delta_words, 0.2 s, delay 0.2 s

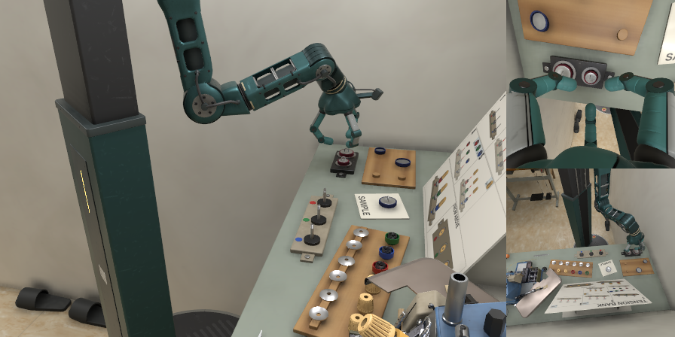R 207 462 1120, 13 99 3, -63 11 -77, 46, tips 0 -32 137, 28 16 137, -27 16 137. Base. Camera 534, -2 42 91, 100 4 0

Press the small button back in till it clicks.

R left 21 up 47 near 6 tipaway 3 ccw 3 tipright 14 open 1t500500500i500500500m500500500 B500500500
